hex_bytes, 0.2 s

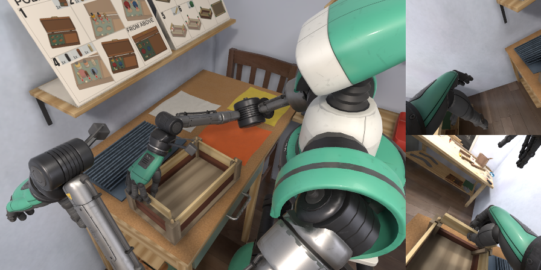R -154 653 491, -2 99 -10, -65 -9 -75, 4, tips 15 37 125, 21 55 126, 4 55 125, -13 66 121, -28 69 109. L -288 474 316, 0 100 0, 94 0 -33, 96, tips 15 12 123, 21 -106 124, 4 -106 125, -13 -107 122, -28 -104 102. Base. Camera 1585, 0 65 76, 100 0 0

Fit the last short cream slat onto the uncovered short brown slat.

7F57FB82D8007FE81BFFF800800800800800800800800800800800800800800800800800800800800800000800800800800800800800800800800800800800800800800800800
